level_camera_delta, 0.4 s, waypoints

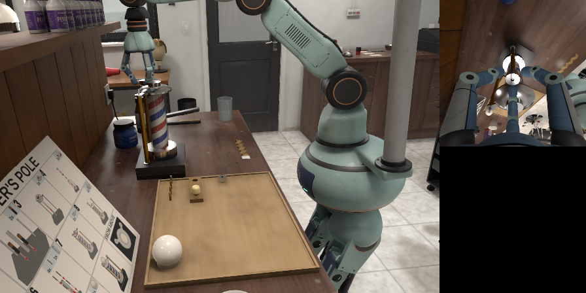R -251 214 1079, -1 100 0, 100 1 8, 34, tips 0 -26 147, 22 13 147, -21 13 147. Base. Camera 494, -1 39 92, 100 3 0

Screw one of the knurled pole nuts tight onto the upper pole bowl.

R500497500500441500502t500499500i500500500m499500500 B500500500
